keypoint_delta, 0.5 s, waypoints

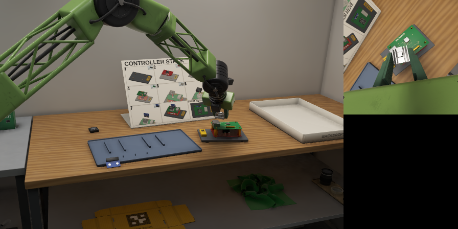R 203 479 1359, 21 77 60, 92 5 -38, 35. Base. Camera 1402, 1 33 94, 100 -2 0

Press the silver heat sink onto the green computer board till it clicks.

R568526531441491497431485547 B500500500
